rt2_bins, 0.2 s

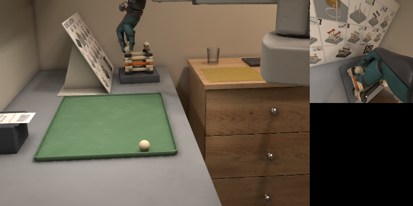R 719 -248 140, -20 10 -97, 89 -39 -22, 19, tips 14 29 122, 25 64 123, 6 64 123, -8 29 65, -17 31 57. Base. Camera -8 1170 431, 38 -87 -31, -92 -39 -2

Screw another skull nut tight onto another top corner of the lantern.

0 127 128 128 129 130 37 243 128 128 128 128 128 128 128 128 128 128 128 128 128 128 128 128 128 128
